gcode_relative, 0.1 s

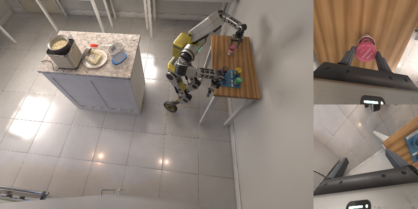R 377 -273 1013, 0 0 -100, 0 100 0, 110. L 333 395 940, 2 -5 -100, -94 -34 0, 60. Base. Camera 445 -1120 2204, -28 37 -89, 83 56 -4

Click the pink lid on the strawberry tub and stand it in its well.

T2 G91 G1 X1.3 Y-2.5 Z-5.1 A-1.7 B-0.5 C0.1 S45.5
